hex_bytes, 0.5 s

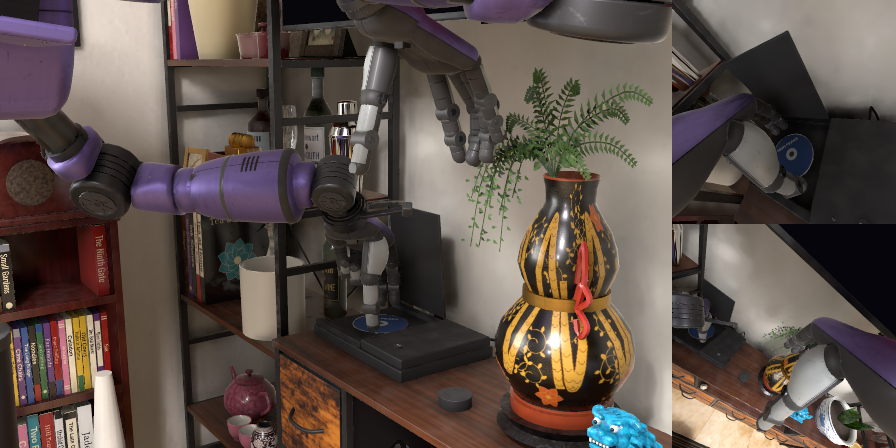R 117 148 1176, 0 100 0, 84 0 54, 168, tips 26 -18 216, 37 182 218, 7 183 219, -22 184 213, -49 181 180. L 88 525 1595, 9 100 1, -26 3 -97, 129, tips 27 -4 218, 42 -159 219, 11 -159 219, -18 -71 116, -37 -68 105. Camera 594, 0 21 98, 100 1 0

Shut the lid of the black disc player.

80080080080080080000080080080080080080080080080080080080080080080086D9312E4A7081E9F53B3800800800800800800800800800800800800800800800
